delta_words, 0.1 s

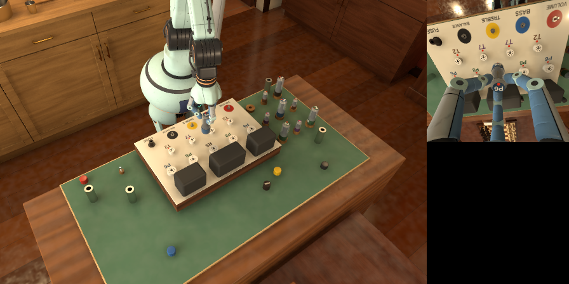R -4 799 780, 0 100 1, 100 0 -8, 22, tips 0 -18 145, 17 10 145, -17 10 145. Base. Camera 999, 2 77 64, 100 -3 0

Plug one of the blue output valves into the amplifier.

R left 32 down 2 near 41 ccw 3 open 5t500532478i461477465m539478466 B500500500
